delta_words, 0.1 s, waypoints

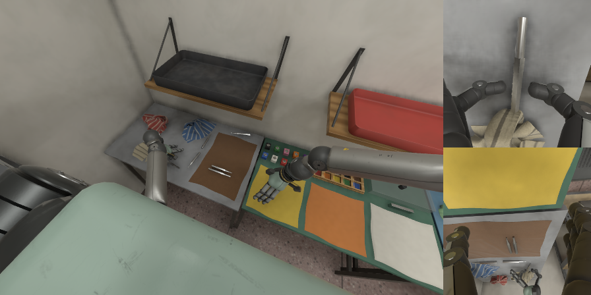R 196 698 287, -32 94 13, -39 0 -92, 126, tips 0 -75 145, 23 74 147, 0 74 147, -23 74 147. L -301 792 461, 4 100 5, -49 7 -87, 26, tips 0 23 129, 23 -100 131, 0 -21 131, -23 -102 129. Base. Head 23 54. Camera 806, 0 82 58, 100 0 0

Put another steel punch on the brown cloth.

R near 1 tipaway 0 L down 10 tipaway 0 open 1t500500500i500497497m500500500r500500500 B500500500 E499500
